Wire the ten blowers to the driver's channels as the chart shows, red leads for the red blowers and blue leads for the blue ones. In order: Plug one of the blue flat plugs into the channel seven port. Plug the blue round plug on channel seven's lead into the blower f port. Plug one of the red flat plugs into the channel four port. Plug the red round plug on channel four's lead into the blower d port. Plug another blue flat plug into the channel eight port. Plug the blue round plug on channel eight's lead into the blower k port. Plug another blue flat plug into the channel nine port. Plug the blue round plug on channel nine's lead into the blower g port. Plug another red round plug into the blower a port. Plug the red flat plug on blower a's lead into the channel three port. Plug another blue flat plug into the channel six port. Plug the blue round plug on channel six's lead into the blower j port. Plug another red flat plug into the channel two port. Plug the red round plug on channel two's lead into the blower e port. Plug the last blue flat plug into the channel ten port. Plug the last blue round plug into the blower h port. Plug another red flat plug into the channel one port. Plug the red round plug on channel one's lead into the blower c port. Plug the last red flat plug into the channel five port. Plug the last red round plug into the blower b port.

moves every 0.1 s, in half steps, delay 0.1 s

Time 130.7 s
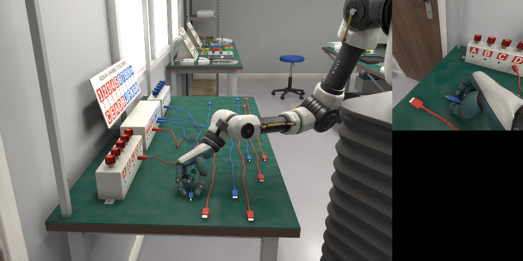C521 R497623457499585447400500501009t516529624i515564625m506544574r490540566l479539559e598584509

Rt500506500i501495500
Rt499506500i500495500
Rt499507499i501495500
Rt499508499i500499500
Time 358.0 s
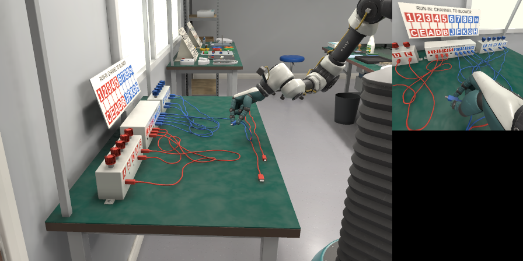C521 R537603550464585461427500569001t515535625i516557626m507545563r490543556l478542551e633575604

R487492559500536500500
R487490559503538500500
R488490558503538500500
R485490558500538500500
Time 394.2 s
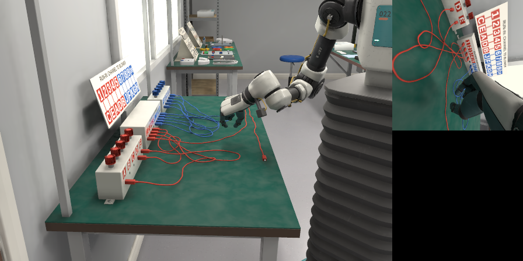C521 R533607548503585553400500505009t515529625i515564625m506543574r490540566l479539559e610576579

B498499500
B495496500
B490493500
B486491500
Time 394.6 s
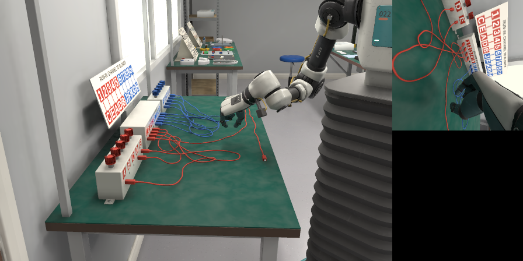C521 R533607549503585553400500505009t515529625i515564625m506543574r490540566l479539559e611576580

B483488500
R503496500 B479486500
B475483500
B472481500
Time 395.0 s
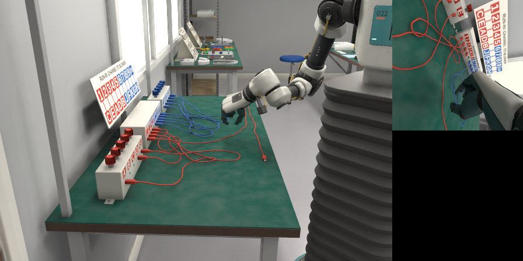C521 R535607558503585553400500505009t515529625i515564625m506543574r490540566l479539559e613576589

B470479500
B467478500
B464476500
B462474501
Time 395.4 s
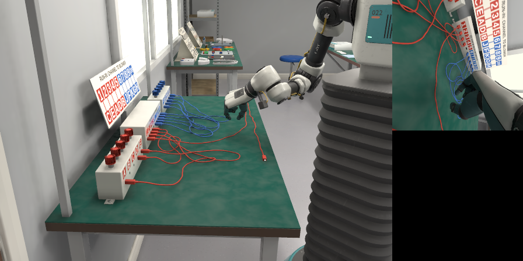C521 R539607573503585553400500505009t515529625i515564625m506543574r490540566l479539559e617576603

B461473501
B459472500
B459472500
B458471500
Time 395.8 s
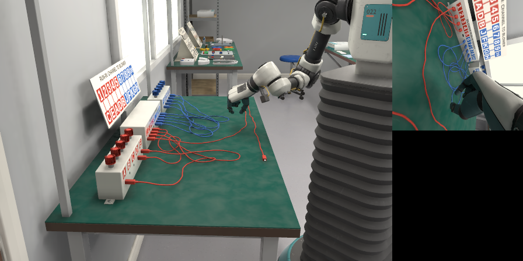C521 R544607592503585553400500505009t515529625i515564625m506543574r490540566l479539559e621576623

B458472500
B457471500
B458472500
B460472500
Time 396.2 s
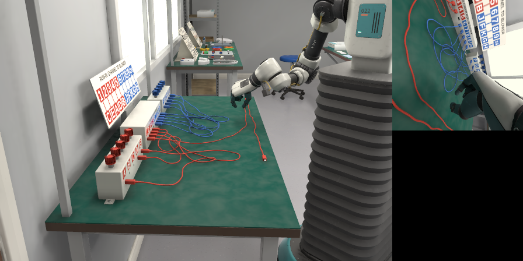C521 R549607614503585553400500505009t515529625i515564625m506543574r490540566l479539559e627577644

B461473500
B463475501
B464476501
B467477500
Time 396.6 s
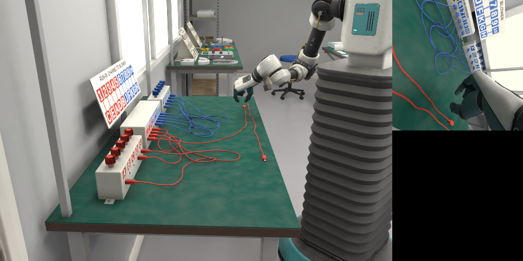C521 R554607634503585553400500505009t515529625i515564625m506543574r490540566l479539559e632577664

B470479500
B472481500
B476484500
B479486500
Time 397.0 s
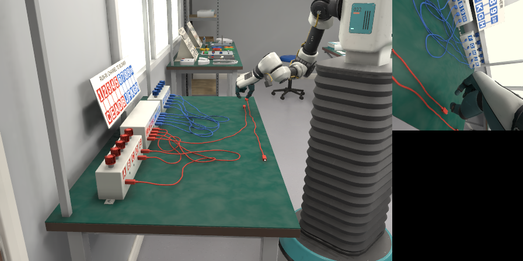C521 R558607649503585553400500505009t515529625i515564625m506543574r490540566l479539559e636577680

B483488500
B487491500
B490494500
B494496500
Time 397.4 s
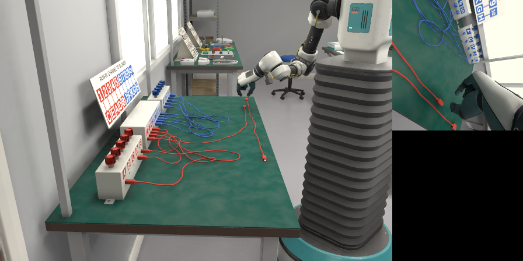C521 R561607659503585553400500505009t515529625i515564625m506543574r490540566l479539559e638577689

hold
hold
hold
hold
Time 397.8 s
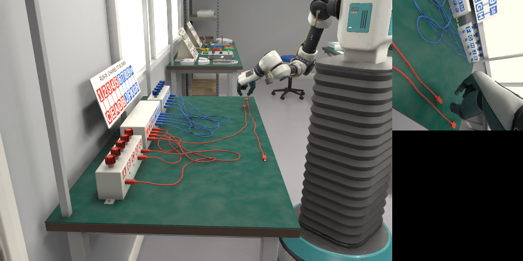C521 R561607660503585553400500505009t515529625i515564625m506543574r490540566l479539559e639577690

hold
R502514504
R502530507500502500500
R502546507
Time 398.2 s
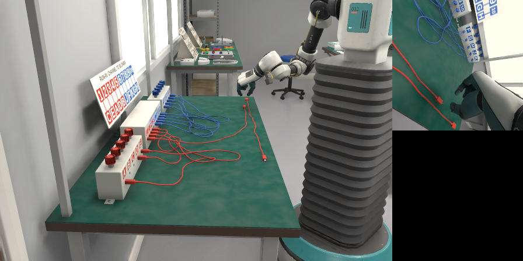C521 R561608660503585553400500505009t515529625i515564625m506543574r490540566l479539559e639576691

R500552503500502500500
R502550501
R500540500
R501526498
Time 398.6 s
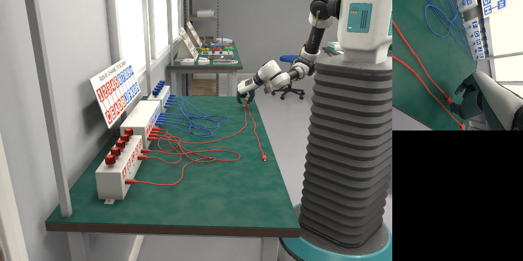C521 R561619662504585553400500507009t515529625i515564625m506543574r490540566l479539559e643578689

R500514497
R500506497
hold
hold
